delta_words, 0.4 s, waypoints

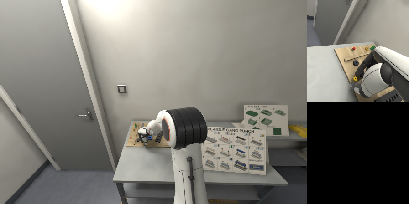R -84 719 619, 0 100 0, -56 0 83, 9, tips 22 44 177, 22 88 178, 9 62 105, -14 57 93, -30 56 84. Base. Camera 756, 0 46 89, 100 0 0

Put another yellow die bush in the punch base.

R down 4 tipaway 0 close 1t500500500i500500500m499501500r500500501l501500500 B500500500
